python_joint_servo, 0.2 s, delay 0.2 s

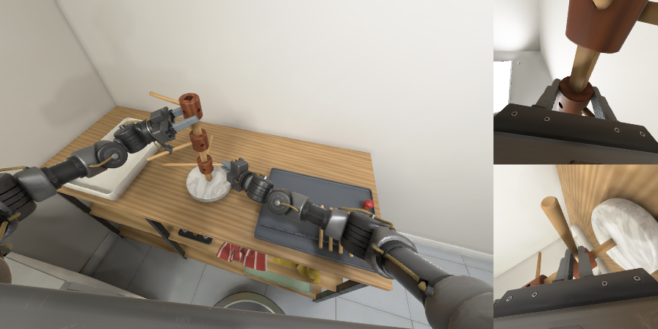R joints 41 7 -77 77 8 -21 150, 609 138 131, 66 69 -28, -38 -1 -93, 11. L joints 51 53 -69 89 14 44 -105, 607 214 374, 31 -91 28, 94 33 0, 57. Torso joints 856. Base. Camera 125 7 727, 64 6 -77, 9 -100 0
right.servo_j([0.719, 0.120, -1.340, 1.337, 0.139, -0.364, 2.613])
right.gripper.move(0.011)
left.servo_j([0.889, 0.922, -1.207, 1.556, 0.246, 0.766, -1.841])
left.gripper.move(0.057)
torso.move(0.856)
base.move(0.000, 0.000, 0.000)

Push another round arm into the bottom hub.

right.servo_j([0.708, 0.117, -1.334, 1.323, 0.149, -0.332, 2.619])
right.gripper.move(0.024)
left.servo_j([0.889, 0.921, -1.211, 1.549, 0.241, 0.769, -1.842])
left.gripper.move(0.047)
